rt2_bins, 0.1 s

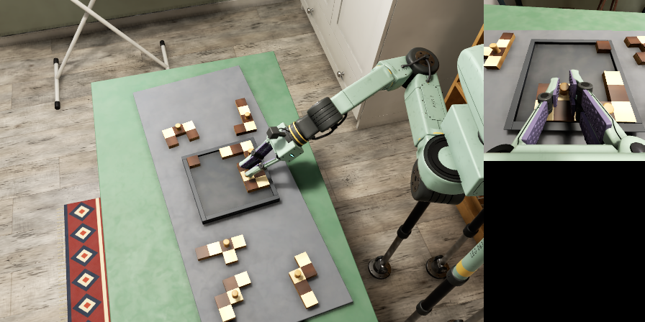R 685 -109 71, 78 23 -59, 28 -96 0, 15. Base. Camera 736 594 1163, -2 -55 -83, -100 5 -1

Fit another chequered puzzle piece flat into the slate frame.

0 128 128 127 128 128 128 254 128 128 128
